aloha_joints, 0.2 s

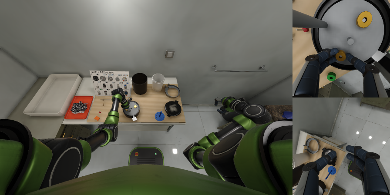R joints 56 4 130 50 -100 118, 404 -499 1216, 31 -15 -94, -87 -45 -22, 24, tips 0 -21 145, 12 20 146, -12 20 146. L joints 2 17 66 26 -111 46, 524 194 923, 3 4 -100, -72 -70 -5, 18, tips 0 19 145, 12 -15 146, -12 -18 146. Torso joints 830. Base. Head 0 58. Camera 104 -1 1821, 53 0 -85, 0 -100 0
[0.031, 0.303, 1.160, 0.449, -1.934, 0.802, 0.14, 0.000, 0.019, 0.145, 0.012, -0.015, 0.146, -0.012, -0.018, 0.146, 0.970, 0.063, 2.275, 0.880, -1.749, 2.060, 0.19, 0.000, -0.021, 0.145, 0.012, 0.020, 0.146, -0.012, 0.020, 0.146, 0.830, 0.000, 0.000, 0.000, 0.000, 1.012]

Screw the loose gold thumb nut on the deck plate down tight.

[0.059, 0.248, 1.244, 0.572, -1.787, 1.119, 0.18, 0.000, 0.022, 0.145, 0.012, -0.018, 0.146, -0.012, -0.021, 0.146, 0.970, 0.062, 2.275, 0.880, -1.749, 2.060, 0.20, 0.000, -0.021, 0.145, 0.012, 0.020, 0.146, -0.012, 0.020, 0.146, 0.830, 0.000, 0.000, 0.000, 0.000, 1.012]
